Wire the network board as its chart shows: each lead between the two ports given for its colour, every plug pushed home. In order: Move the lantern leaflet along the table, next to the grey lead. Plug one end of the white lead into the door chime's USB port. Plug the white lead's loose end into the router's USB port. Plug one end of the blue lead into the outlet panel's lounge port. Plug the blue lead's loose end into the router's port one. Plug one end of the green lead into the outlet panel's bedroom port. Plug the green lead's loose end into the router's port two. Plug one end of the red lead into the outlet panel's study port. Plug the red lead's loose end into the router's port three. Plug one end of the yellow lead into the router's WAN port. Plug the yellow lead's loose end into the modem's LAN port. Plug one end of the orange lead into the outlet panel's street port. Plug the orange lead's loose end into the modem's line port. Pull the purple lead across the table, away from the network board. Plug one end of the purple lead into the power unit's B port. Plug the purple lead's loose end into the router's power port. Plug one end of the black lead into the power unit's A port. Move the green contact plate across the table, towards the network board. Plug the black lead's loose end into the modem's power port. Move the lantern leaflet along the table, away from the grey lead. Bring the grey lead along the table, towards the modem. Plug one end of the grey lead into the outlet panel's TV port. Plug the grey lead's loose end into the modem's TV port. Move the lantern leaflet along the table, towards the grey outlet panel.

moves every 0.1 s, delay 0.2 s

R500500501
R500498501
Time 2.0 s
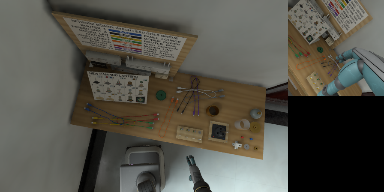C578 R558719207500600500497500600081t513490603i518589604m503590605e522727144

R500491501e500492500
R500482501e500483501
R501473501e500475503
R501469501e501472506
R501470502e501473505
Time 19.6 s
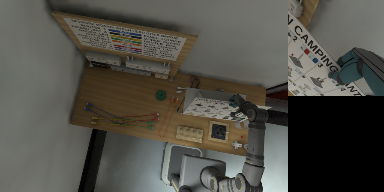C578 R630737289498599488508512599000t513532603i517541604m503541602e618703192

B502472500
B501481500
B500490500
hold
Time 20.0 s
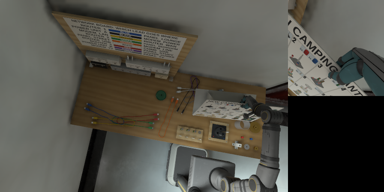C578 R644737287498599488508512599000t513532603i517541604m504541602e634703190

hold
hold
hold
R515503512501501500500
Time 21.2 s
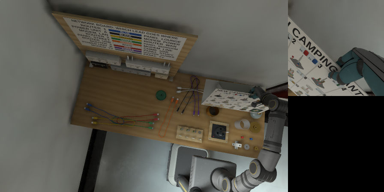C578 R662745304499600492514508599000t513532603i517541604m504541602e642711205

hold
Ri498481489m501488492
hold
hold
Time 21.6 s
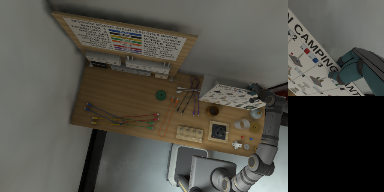C578 R664751309498600493515507599000t513532603i517541604m504541602e644715211

hold
hold
hold
R500498499
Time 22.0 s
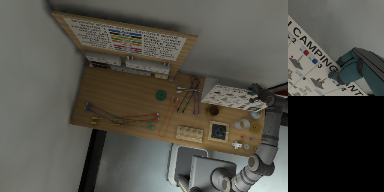C578 R664751309499600493515507599000t513532603i518541604m503541602e644715211

hold
hold
R501498500
hold
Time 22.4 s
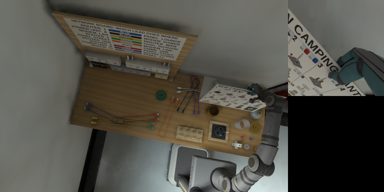C578 R664751308498600493515507599000t513532603i518541604m503541602e644715211

hold
R501505505500498500500
R501512510500497500500
R501521512500497500500
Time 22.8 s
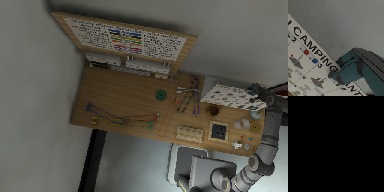C578 R664751309499600493515507599000t513532603i518541604m503541602e644715211

R501527510
R500530505
R500532503
R500531503501499500500
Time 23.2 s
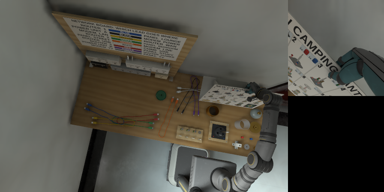C578 R664758312499600493512507599000t513532603i518541604m503541602e645718214

R501529507502499499500
R503522515504500499500
R503515523506500499500
R504509529508500499500
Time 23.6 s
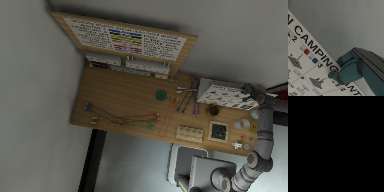C578 R664769314499600494511506599000t513532603i518541604m503541602e645718214

R504507530509500499500
R504507527509500499500
R503506523508500499500
R502505518507500499500
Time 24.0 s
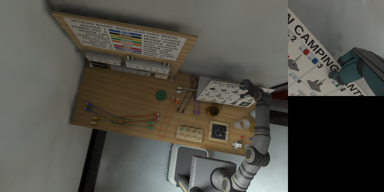C578 R665772323500600502512498599000t513532603i518541604m503542603e646724219

R501504514506500500500t503531482i498482489m501486490
R501503509504500500500
hold
hold
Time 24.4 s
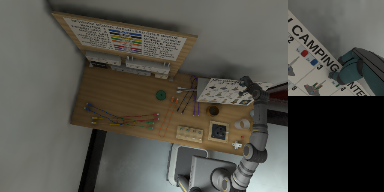C578 R666773329501600509511491599000t512532603i518542604m504543603e647728222

hold
Ri498481490m501484489
R500502501t502524488i498486493m500488492
Rt501509497i500495498m500496498
Rt500499500i499500500m500501500
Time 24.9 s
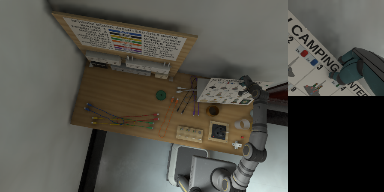C578 R666774330501600509512490599000t512532603i518542604m504543603e647729223

Rt500499500i499501500m500501500
Rt500499500i500502500m500501500
Rt500499500i500502500m500502500
Rt500495500i500507500m501506500
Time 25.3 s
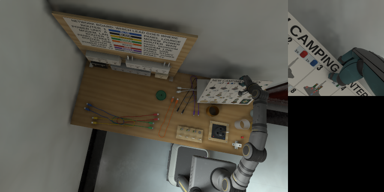C578 R666774330501599510512490599002t511530603i518544605m504545604e647729223

Rt501488501i499515500m501514501
Rt501483501i499520500m500517501
Rt501485501i500518501m499517501
Ri500510500
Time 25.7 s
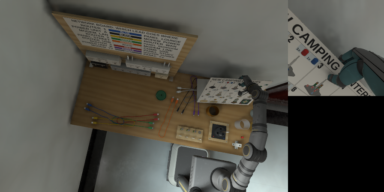C578 R666774330501599510511489599014t512525604i518552605m504552604e647729223

hold
hold
hold
hold
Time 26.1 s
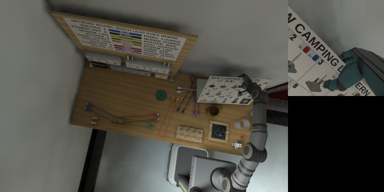C578 R666774330501599511511489599045t512511605i518569605m503568605e647729223

hold
R501498499
R501490498
R500481497
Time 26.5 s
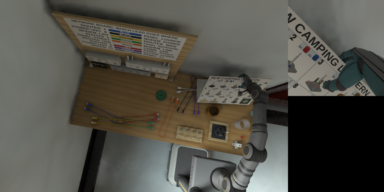C578 R666774330501599511511489599046t512510605i518569605m503568605e647729223

R500468497
R500463496
R500469497
hold
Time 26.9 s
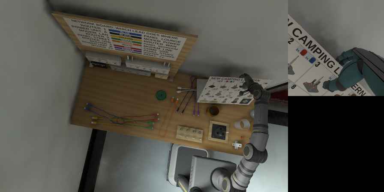C578 R666769330501599511512489599046t512510605i518569605m503569605e647728222

hold
hold
hold
hold
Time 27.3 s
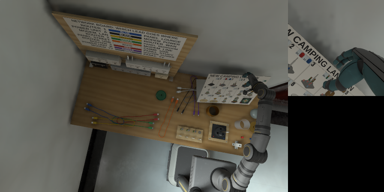C578 R666762329501599511511489599046t512510605i518569605m503569605e647728222

hold
hold
hold
hold
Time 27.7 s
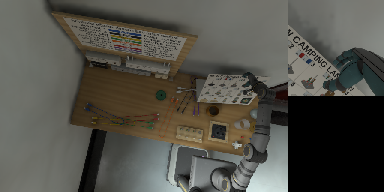C578 R666762329501599511512489599046t512510605i518569605m503569605e647728222

hold
hold
hold
hold
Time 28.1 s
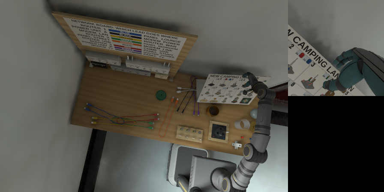C578 R666762329501599511512489599046t512510605i518569605m503569605e647728222

Rt500499500i499502501m500498499
Rt500493500i498508501m500486493
Rt500486500i497515500m501473479
Rt500482499i496516498m502472466
Rt500486498i498512498m500483468
Ri498506498
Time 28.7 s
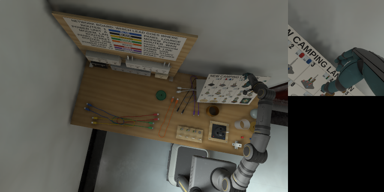C578 R666762329501599511512489599051t512500605i516580606m505547591e647728222

Rm501498493
Rm500500496
Rm500500497
hold
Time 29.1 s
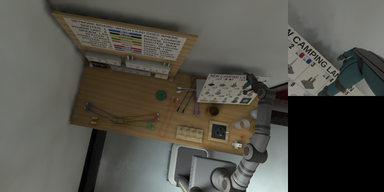C578 R666762329501599511512489599060t512490603i513589604m505536565e647728222

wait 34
R498499478500499506500t500507502i499494502
R495499456499498511500t500513502i499486502
R492498436499497516500t500516501i499484501
R490500429499496517500i500488500
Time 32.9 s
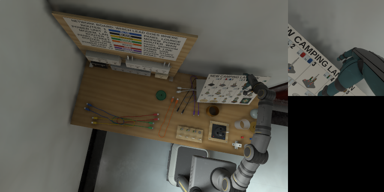C578 R665762326498599511511490599056t512493604i513586605m505536563e647727221

R489506430499496519500t500509500i500490500
R490514433498496520500t500510500i500488500
R494531446498496521500t500512500i500488500
R498548462497496522500i500495500
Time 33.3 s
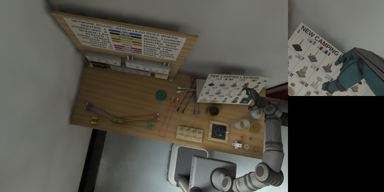C578 R661763304479597510509492599032t512508605i512569606m505536563e648710201

R502563480498496521500t500500499i500496499
R504570492498497520500t501512497i502483496m500500498
R505573498498497519500t500503500i500498500m500501500
R505573500498498518500t501512498i501491498m500500499
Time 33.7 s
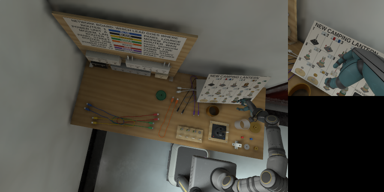C578 R660778291456590507506496600019t512517604i513559605m505536562e652708194

R505571500498498518500t500498501i499507502m500500501
R504567500498498517500
R504549499499499512500
R502527499
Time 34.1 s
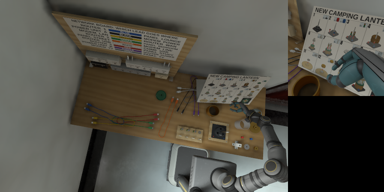C578 R660802291438578503504499600009t513524604i513554605m505536562e666719203

hold
Rt500499500
hold
hold
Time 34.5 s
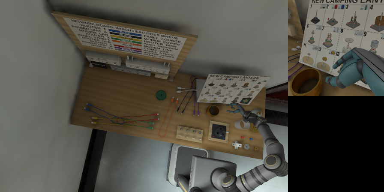C578 R661811290432573502503500600014t513521604i513558606m505536562e673729207

B500502500
B500510500
B500522500
R498500501 B500535501
B500546501
